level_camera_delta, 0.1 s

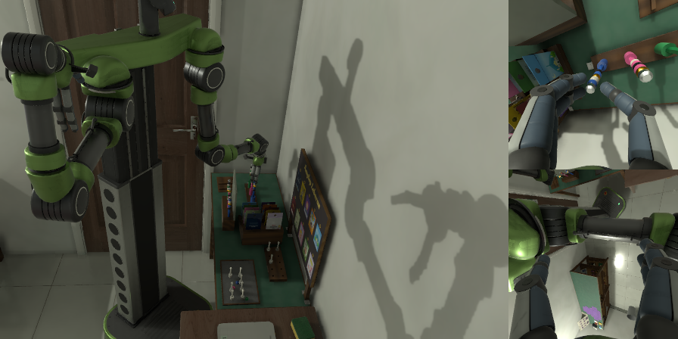R -393 462 908, 1 90 43, 8 42 -90, 126, tips 0 -75 146, 12 74 147, -12 74 147. L 126 1279 1780, -7 97 -23, 28 24 93, 20, tips 0 19 145, 12 -18 147, -12 -18 147. Base. Camera 2165, 5 56 82, 100 -9 0

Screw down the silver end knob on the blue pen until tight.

L497500500500431500499t500500500i500500500m500500500 B500500500
